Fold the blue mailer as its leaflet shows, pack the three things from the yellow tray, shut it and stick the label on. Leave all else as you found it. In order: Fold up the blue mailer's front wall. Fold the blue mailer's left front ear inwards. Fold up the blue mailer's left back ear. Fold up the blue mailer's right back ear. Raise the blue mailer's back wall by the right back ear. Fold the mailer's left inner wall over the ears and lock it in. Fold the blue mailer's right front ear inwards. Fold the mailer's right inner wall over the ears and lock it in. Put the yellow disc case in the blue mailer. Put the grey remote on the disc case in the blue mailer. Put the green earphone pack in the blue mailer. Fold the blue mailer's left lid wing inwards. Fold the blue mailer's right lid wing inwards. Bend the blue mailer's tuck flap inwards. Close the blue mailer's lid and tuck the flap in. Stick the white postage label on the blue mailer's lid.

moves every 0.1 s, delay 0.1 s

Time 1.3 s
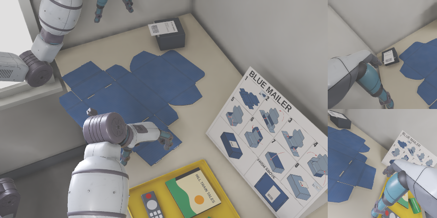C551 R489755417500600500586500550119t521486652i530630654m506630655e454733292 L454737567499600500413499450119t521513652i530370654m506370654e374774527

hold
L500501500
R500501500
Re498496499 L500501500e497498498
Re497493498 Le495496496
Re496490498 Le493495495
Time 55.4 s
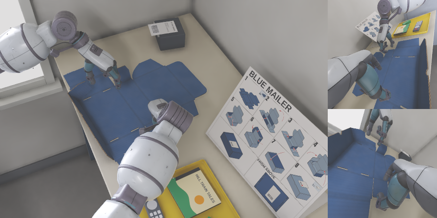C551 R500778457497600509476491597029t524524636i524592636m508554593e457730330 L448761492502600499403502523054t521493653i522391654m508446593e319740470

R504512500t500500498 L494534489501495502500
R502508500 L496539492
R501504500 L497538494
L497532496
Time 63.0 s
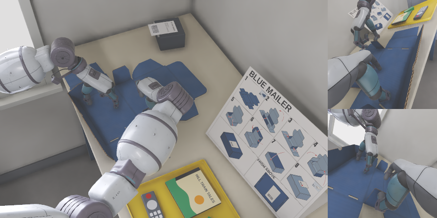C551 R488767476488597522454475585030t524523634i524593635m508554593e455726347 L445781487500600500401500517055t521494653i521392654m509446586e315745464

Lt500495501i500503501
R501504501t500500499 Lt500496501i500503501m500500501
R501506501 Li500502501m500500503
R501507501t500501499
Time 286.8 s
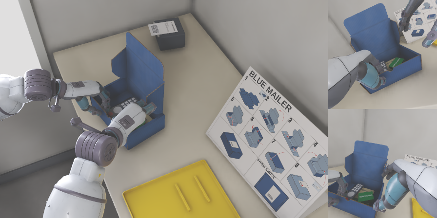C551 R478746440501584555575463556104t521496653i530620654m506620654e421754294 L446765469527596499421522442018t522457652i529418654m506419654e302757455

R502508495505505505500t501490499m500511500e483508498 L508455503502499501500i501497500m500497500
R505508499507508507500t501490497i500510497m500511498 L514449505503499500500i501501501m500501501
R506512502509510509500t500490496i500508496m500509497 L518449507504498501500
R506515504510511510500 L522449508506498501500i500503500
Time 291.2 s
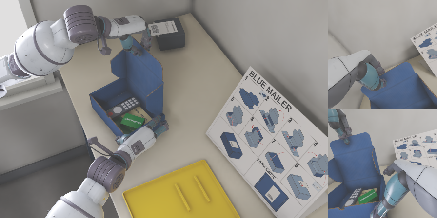C551 R483764445493562578590470531119t522481649i529630653m506636652e402763299 L486713488525595520425532442002t521456654i530433655m506434655e357733470

Lt502483493i499510495m500506496
Lt503473489i499516492m500510495
Lt503473489
Lm501510495
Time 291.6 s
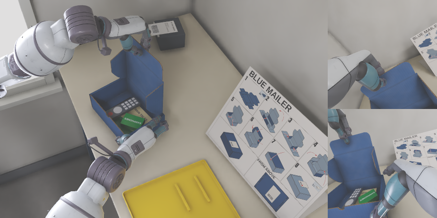C551 R483765445493562578590470531119t522481649i529630653m506636652e402763299 L486713488525595520425532442000t521454652i529436653m505435654e357733470

Li500516493
L499499500
hold
L499500500
L499500500
L499500500500500499500
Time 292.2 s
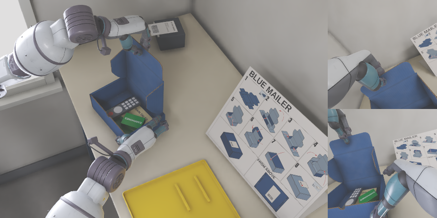C551 R483765445493562578590470531119t522481649i529630653m506636652e402763299 L485713488525595520425532442000t521453652i530436654m506435654e356733470

L497500498502500497500
L495501497504500495500
L492503494507500492500
L489503492509500489500
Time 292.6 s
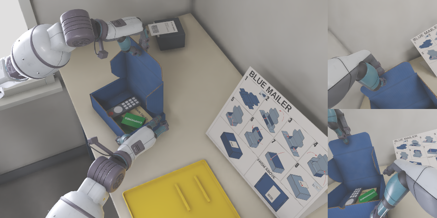C551 R483765445493562578590470531119t522481649i529630653m506636652e402763299 L483713487533591526429542444000t521453652i530435654m506435654e352736470

L487506490511500486500
L487508490512500484500
L488511491513500483500
L489513492513500483500e459524483
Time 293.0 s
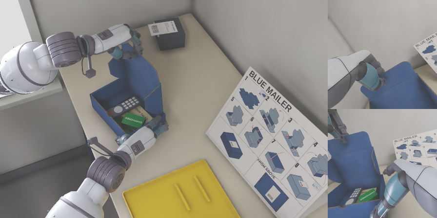C551 R483764445493562578590470531119t522481649i529630653m506636652e402762299 L479714483551576540440565453000t522453652i530435654m506435654e338746465

L491517493513500483500e461523480
L493520495513500483500
L495523497513500484500
L497524499513500484500
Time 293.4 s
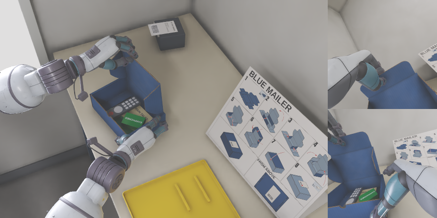C551 R483765445493562578590471531119t522481649i529630653m506636652e402762299 L476718480567554552458584467000t522451651i530434654m506434654e324755456

L499525500513500484500e480521460
L499525501512499484500e484513476
L501525502512499484500e488501500
L502525503513500484500e494495514
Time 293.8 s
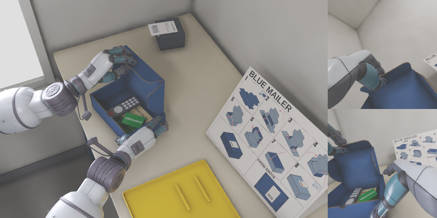C551 R483765445493562578590471531119t522481649i529630653m506636652e402763299 L476724480575531559476595480000t522452652i530435654m506434654e316760447

L504524505513500484500e502491519
L505526505512500485500t503474490i499516493m501509496
L505521505510500487500
L504518504508500490500
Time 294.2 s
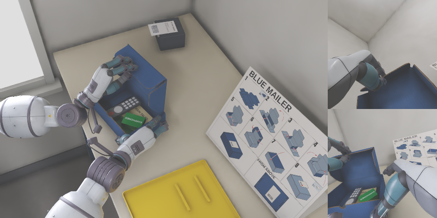C551 R483764445494562578590470531119t522481649i529630653m506636652e402763299 L477730481579504561497600498000t522453653i529435654m506434654e319756455

L503513503505500493500
L502510502503500496500
hold
hold
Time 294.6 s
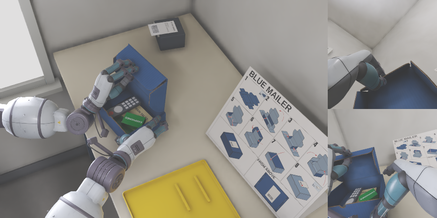C551 R483764445493562578590470531119t522481649i529630653m506636652e402762299 L477732481579493561506600504000t521452653i528435654m506434654e322754457

hold
L501506502t502481493i501512495m500507497
L500505501t501495498i500503499m500502499
L498504499498499502500t500501500i499500500m501500500
L497502497i499500500m501500500
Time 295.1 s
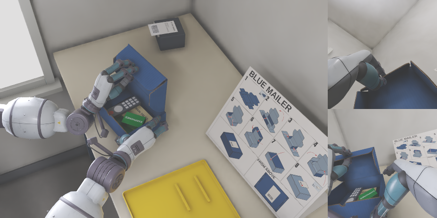C551 R483765445493562578590470531119t522481649i529630653m506636652e402763299 L477732481579494561505600503001t522453653i529432655m506432655e321755456

L495498496498499502500t500501500i500500499m500500499
L494496495498499503500t500501500
L495494495496499504500t500503500i500498499m500498499
R501500501 L498494495495499506500t500507500i500493499m500492499
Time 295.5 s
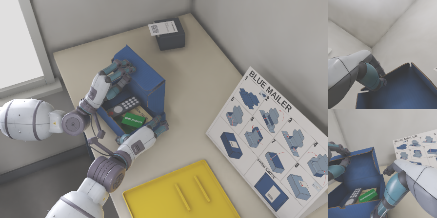C551 R483764446493562578590470531119t522481649i529630653m506636652e402763299 L475731479578499562501600500004t521455653i529431654m506430655e318756454

R502501502500499500500 L502492496493499509500t500510500i501488500m500489499
R504501503 L505491496491500512500t500512501i501484500m500487499
R504501502 L508491497489500514500t500512500i502482499m500484499
R503501502500499500500 L510492499488500515500t500512500i501484499m500482499
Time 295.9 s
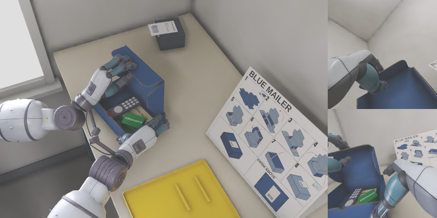C551 R485764446493562578590470532119t522481649i529630653m506636652e404762300 L476728478576519562485598488033t521467653i530413654m506414653e317760446

R502501502 L512494500487500515500t500512500i500491501m500482499
L513495501487500515500t500512500i500494501m500491500e517498499
L514499501487500515500t500512500i500495501m500496501e519488525
R500501501 L515502502487500516500t500511500i500492500m500497501e521484532
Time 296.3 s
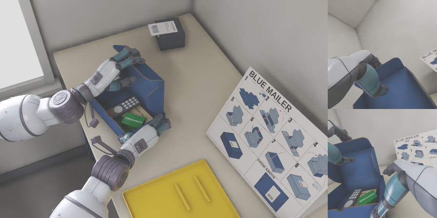C551 R485764447492562578590470533119t522481649i529630653m506636652e405761299 L481727478569544557466590472061t521482653i530402654m506399653e324760444

L516506501486501517500t500511500i500490500m500493501
L517506499486501517500t500511500i500489500m500490501
L516507496487500517500t500512500i500489500m500489500
L515507494487500516500i500491500m500491500e531486511
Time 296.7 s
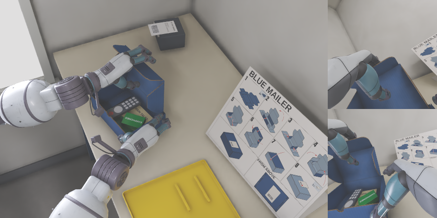C551 R485764447492562578590470533119t522481649i529630653m506636652e405761300 L488731477554571545445570455089t521497653i530387654m506387654e335754451

L512507493487500515500m500495500e529482517
L508506493487500515500e526479523
L504505493488500515500e524480519
L501505491488501515500e522481518
